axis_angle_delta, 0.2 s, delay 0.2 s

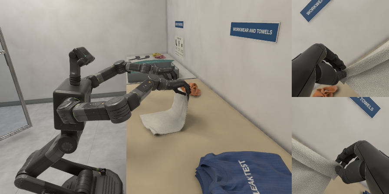R 713 -132 1032, 57 6 -82, 81 8 58, 0, tips 16 44 121, 23 61 126, 4 58 126, -13 52 122, -27 54 110. L 712 121 1033, 57 -4 -82, -82 7 -57, 0, tips 15 -39 125, 21 -54 126, 5 -54 126, -12 -47 121, -28 -49 109. Base. Camera 389 -1172 1458, 8 92 -37, 99 -11 -6

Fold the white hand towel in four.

right position: 0.1 -0.1 0.0; gripper: 0.0; thumb: 0.3 2.5 -1.3; index: -0.3 -2.0 -0.9; middle: 0.0 -1.2 -0.6; ring: 0.0 0.0 0.0; little: 0.0 -0.1 0.0
left position: 0.1 0.1 0.0; rotation: -0.37 -0.85 0.37 0.2; thumb: 0.5 -3.6 -2.0; index: -0.1 2.2 -1.0; middle: 0.0 1.1 -0.5; ring: 0.0 0.0 0.0; little: 0.0 0.0 0.0
base: 0.0 0.0 0.0
